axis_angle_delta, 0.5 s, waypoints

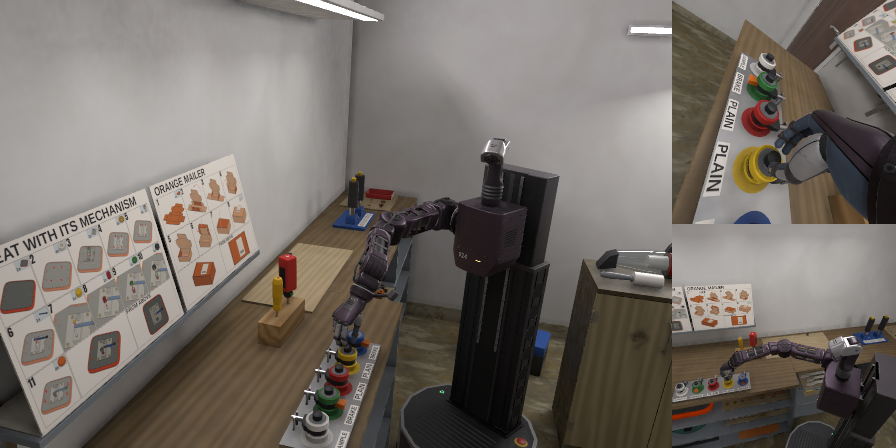R 687 43 94, 0 0 -100, 100 9 0, 18, tips 13 24 105, 20 55 105, 6 55 105, -8 34 55, -18 33 49. Base. Camera 1501 921 817, -62 -72 -32, -77 64 4

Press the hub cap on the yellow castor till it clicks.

position: 0.1 -0.1 0.4; gripper: 0.3; thumb: 0.0 0.9 0.0; index: 0.0 -0.7 0.0; middle: 0.0 -0.9 0.0; ring: 0.0 0.0 0.1; little: 0.0 0.0 0.0
base: 0.0 0.0 0.0
